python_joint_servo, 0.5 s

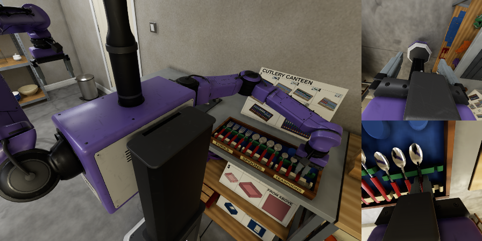R joints 90 110 -79 85 118 -94 -77, -383 -458 898, -1 -2 -100, -100 -1 1, 11. L joints 146 2 41 71 8 -100 69, 523 39 1182, 0 0 -100, 0 -100 0, 94. Torso joints 759. Base. Camera -304 209 1486, 52 -60 -60, -74 -67 3
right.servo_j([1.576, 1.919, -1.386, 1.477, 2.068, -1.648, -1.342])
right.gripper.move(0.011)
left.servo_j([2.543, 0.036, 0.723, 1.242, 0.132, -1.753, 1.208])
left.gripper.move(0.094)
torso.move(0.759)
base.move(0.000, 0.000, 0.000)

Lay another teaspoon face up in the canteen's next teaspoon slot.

right.servo_j([1.576, 1.917, -1.386, 1.479, 2.067, -1.649, -1.341])
right.gripper.move(0.025)
